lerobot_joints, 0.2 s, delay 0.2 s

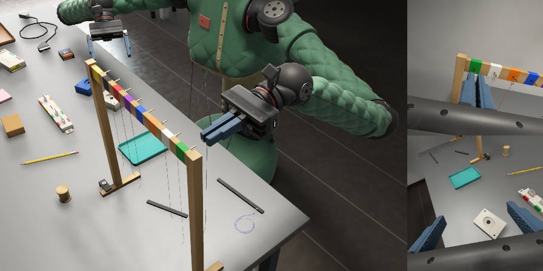R joints 61 57 -45 141 -105 63 20, 586 -102 956, 45 68 -58, 85 -53 4, 110. L joints 62 67 -27 95 -111 43 9, 894 591 1184, 97 -20 -11, -20 -98 0, 5. Torso joints 451. Camera 1305 927 1658, -57 -48 -66, -64 77 -1
{"right_j1.pos": 60.8, "right_j2.pos": 57.0, "right_j3.pos": -44.8, "right_j4.pos": 140.8, "right_j5.pos": -105.4, "right_j6.pos": 63.2, "right_j7.pos": 20.2, "right_grip.pos": 100, "left_j1.pos": 61.8, "left_j2.pos": 66.5, "left_j3.pos": -27.5, "left_j4.pos": 95.3, "left_j5.pos": -111.1, "left_j6.pos": 43.3, "left_j7.pos": 9.1, "left_grip.pos": 5, "t1.pos": 451.0}

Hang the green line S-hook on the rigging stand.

{"right_j1.pos": 60.8, "right_j2.pos": 56.9, "right_j3.pos": -44.8, "right_j4.pos": 140.8, "right_j5.pos": -105.4, "right_j6.pos": 63.2, "right_j7.pos": 20.2, "right_grip.pos": 100, "left_j1.pos": 62.9, "left_j2.pos": 64.7, "left_j3.pos": -28.1, "left_j4.pos": 93.6, "left_j5.pos": -111.7, "left_j6.pos": 43.5, "left_j7.pos": 8.1, "left_grip.pos": 5, "t1.pos": 451.0}
